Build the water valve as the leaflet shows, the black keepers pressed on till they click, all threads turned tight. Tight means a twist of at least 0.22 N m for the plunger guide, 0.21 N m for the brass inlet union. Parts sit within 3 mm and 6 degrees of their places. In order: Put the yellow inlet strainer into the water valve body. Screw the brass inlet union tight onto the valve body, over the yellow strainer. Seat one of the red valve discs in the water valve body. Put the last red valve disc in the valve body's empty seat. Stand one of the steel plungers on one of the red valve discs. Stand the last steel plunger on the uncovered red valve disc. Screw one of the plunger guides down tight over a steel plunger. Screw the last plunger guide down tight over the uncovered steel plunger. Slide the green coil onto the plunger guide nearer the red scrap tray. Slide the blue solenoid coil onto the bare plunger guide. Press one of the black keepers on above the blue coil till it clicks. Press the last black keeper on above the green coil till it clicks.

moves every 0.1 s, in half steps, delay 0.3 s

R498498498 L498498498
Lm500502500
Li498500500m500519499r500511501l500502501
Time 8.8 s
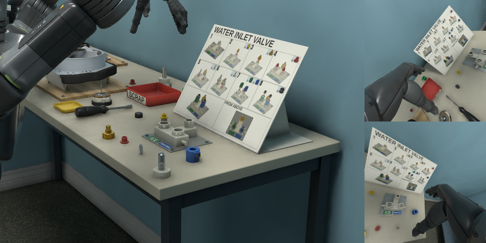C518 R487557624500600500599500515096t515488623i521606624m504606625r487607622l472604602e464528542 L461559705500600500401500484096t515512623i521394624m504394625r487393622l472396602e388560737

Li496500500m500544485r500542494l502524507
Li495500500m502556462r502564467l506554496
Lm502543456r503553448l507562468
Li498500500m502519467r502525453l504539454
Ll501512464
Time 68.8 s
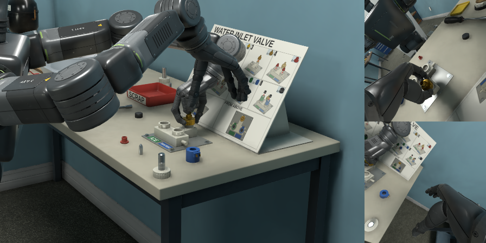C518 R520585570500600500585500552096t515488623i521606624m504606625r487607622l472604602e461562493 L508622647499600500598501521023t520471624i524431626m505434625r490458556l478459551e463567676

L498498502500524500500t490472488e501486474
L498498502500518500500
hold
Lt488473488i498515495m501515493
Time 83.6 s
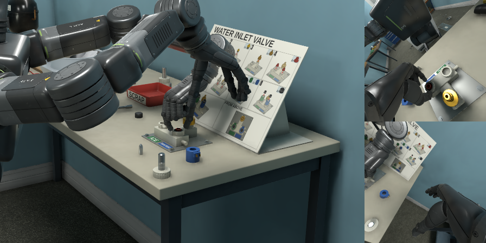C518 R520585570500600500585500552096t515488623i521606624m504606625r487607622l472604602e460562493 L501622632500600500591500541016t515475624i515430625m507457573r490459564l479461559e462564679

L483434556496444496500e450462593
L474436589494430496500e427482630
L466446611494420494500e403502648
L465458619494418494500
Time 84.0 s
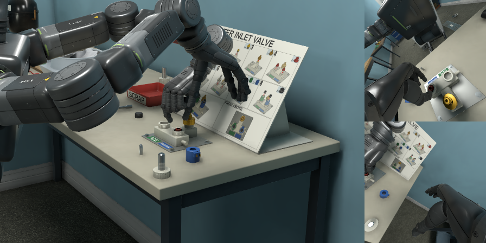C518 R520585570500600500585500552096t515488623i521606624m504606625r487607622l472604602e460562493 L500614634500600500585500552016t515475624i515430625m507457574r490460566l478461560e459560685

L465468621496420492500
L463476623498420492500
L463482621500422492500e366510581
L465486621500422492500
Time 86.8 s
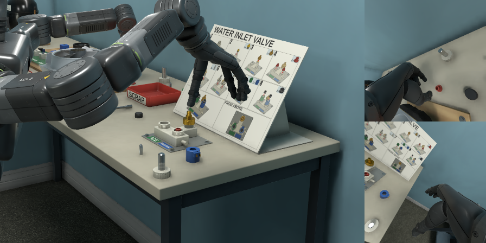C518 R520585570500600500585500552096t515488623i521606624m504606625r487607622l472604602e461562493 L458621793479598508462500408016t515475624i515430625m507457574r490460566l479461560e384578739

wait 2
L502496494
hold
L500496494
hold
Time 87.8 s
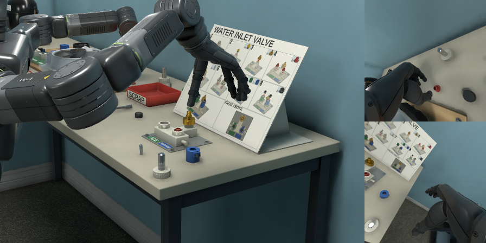C518 R520585570500600500585500552096t515488623i521606624m504606625r487607622l472604602e461562493 L459622793479597508463500407016t515475624i515430625m507457574r490460566l479461560e385578739

L496528492
L498532496
L498530498
L500520498
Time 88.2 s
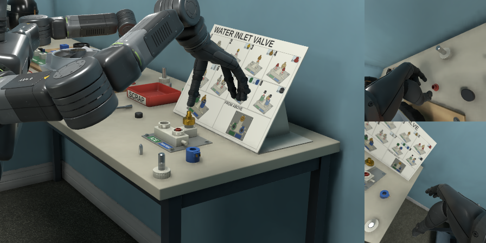C518 R520585570500600500585500552096t515488623i521606624m504606625r487607622l472604602e461562493 L458625792479597508464500407016t515475624i515430625m507457574r490460566l479461560e384578739

L500508496
hold
L498496498
hold
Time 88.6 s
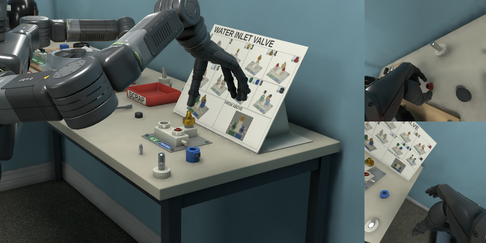C518 R520585570500600500585500552096t515488623i521606624m504606625r487607622l472604602e461562493 L458631792479597508464500407016t515475624i515430625m507457574r490460566l479461560e384579739

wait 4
L498496498
hold
hold
Lt500496500i500503500
hold
Li500503500
Lt500497500i500503500
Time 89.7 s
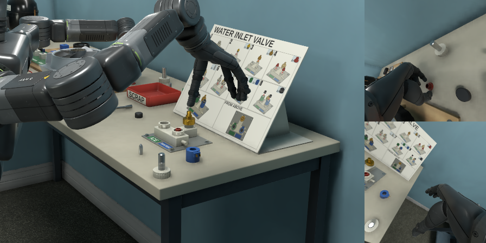C518 R520585570500600500585500552096t515488623i521606624m504606625r487607622l472604602e461562493 L458631792479597508464500407016t515475624i515430625m507457574r490460566l479461560e384579739

Lt500497500i500503500
Li500503500
Lt500497500i500504500
hold
Lt500497500i501504500
Lt500497500i501504500
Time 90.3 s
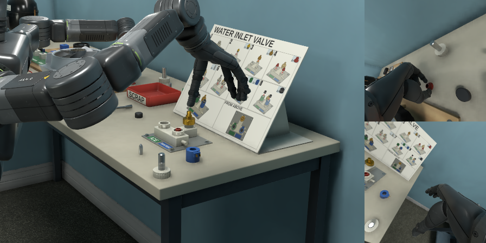C518 R520585570500600500585500552096t515488623i521606624m504606625r487607622l472604602e461562493 L458631792479597508464500407008t515469624i515436625m507457574r490460566l479461560e384579739

hold
Lt500501500i500501500
Lt500496499i500504499m500500499r500500499l500500499
Lt501491497i501508497m500500497r500500497l501500497
L500488498t501489497i501510497
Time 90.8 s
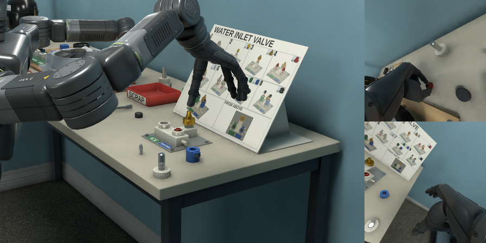C518 R520585570500600500585500552096t515488623i521606624m504606625r487607622l472604602e461562493 L458631792479597508464500407003t515467624i516439626m507457574r490460566l479461560e384579739

L500476496t501489497i502510497m500500497r500500497
L510462480m500500497r500500497l501499497
L523448453m500500497
L536442423m500500497r500500497
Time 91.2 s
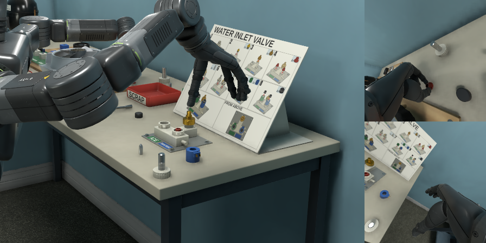C518 R520585570500600500585500552096t515488623i521606624m504606625r487607622l472604602e461562493 L458630792479597508464500407002t515466624i516441625m507457572r490460564l479461558e384579739

L546448403m500500497r500500497l500500498
L550458389
L551466383m500500497r500499497l500500498e548478497
L549472381e554472495
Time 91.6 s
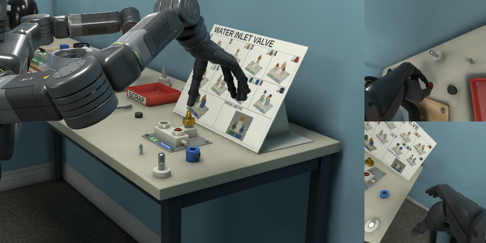C518 R520585570500600500585500552096t515488623i521606624m504606625r487607622l472604602e460562493 L464620781479597508464500407001t515465624i517440625m507456568r491460560l479460555e386578739

L547474379e560472489
L543478377m500499498r499499499l500499499e564476487
L541480375e568476483
L537482375e571476476
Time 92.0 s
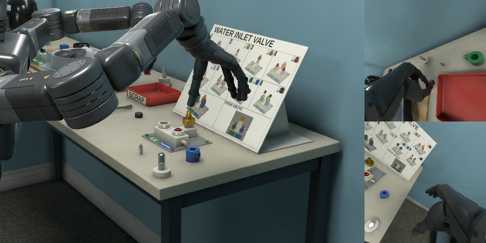C518 R520585570500600500585500552096t515488623i521606624m504606625r487607622l472604602e461562493 L474614760479597508464500407001t515465624i517440625m507456565r491459558l479460553e396573738

L533482373r500499499l500499499e573476472
Re498500500 L529486373e575466464
L527488371e575446452
L523490371e571424440
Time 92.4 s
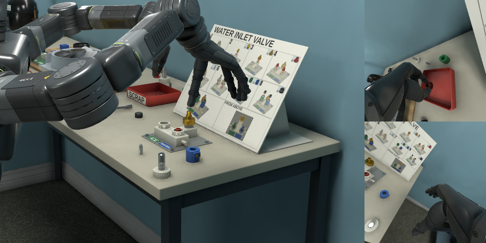C518 R520585570500600500585500552096t515488623i521606624m504606625r487607622l472604602e461562493 L483609730479597508464500407002t515465624i517440625m507455563r490458557l479459552e410568734

L519490370e566414429
L515490370e566422419
L511496372e564436413
L509500372e560450411
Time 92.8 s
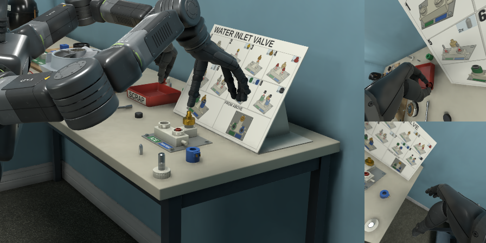C518 R520585570500600500585500552096t515488623i521606624m504606625r487607622l472604602e461562493 L489608703479597509464500407002t515465624i517440625m507455563r490458556l478458551e425557725

L507504372e558458403
L503512372e558478405
L499520378e554496411
L496528394e548508421
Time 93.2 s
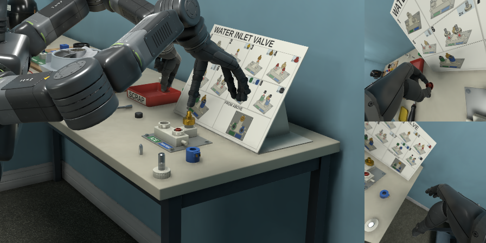C518 R520585570500600500585500552096t515488623i521606624m504606625r487607622l472604602e460562493 L491607679479597509464501407002t515465624i517440625m507455563r490458556l478458551e438543706

L496532422
L497530454t502491497r500499500
L496530478
L498520494
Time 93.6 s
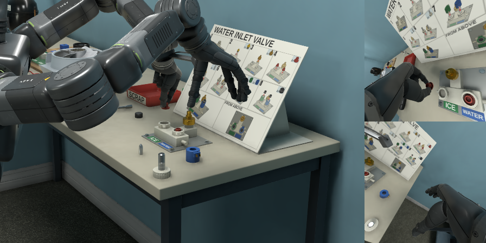C518 R520586570500600500585500552096t515488623i521606624m504606625r487607622l472604602e461562493 L491613651479597509464501407002t515465624i517440625m507455563r490458556l478458551e450540687

hold
hold
hold
hold
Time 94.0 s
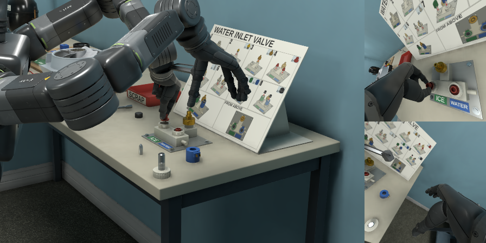C518 R520585570500600500585500552096t515488623i521606624m504606625r487607622l472604602e461562493 L491618646479597508464500407002t516465624i517440625m507455563r490457556l478458551e454544682

hold
hold
L496500504
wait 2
L498498502
hold
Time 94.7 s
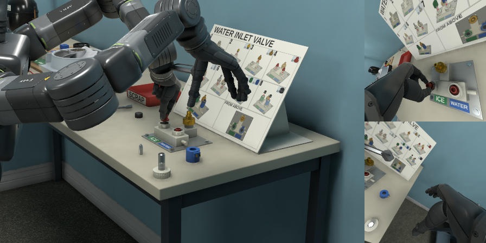C518 R520585570500600500585500552096t515488623i521606624m504606625r487607622l472604602e460562493 L491618646479597508464500407002t516465624i517440625m507455563r490457556l478458551e454544682

L498500502
L498508502
L498514502
L498514502
L498510502
hold
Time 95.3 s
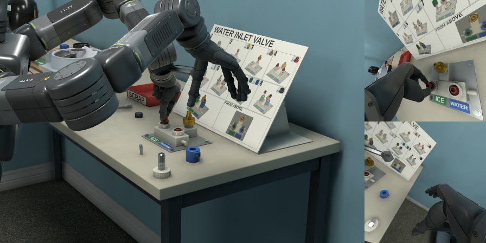C518 R520585570500600500585500552096t515488623i521606624m504606625r487607622l472604602e460562493 L491620647479597508464500407002t516465624i517440625m507455563r490457556l478458551e454544682

L498504502
hold
hold
Lt501494498i500505498
